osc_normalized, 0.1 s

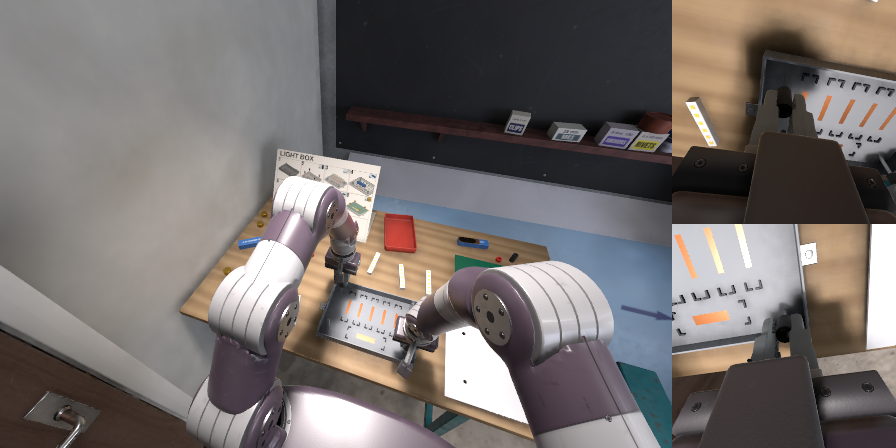R 347 -66 83, 19 0 -98, 0 -100 0, 16. L 479 158 83, 0 0 -100, 0 -100 0, 16. Base. Camera 19 26 793, 68 23 -70, 32 -95 0

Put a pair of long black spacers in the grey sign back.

[0.002, 0.000, -0.075, 0.000, 0.000, 0.000, 0.79, 0.004, 0.001, -0.076, 0.000, 0.000, 0.000, 0.79, 0.000, 0.000, 0.000]
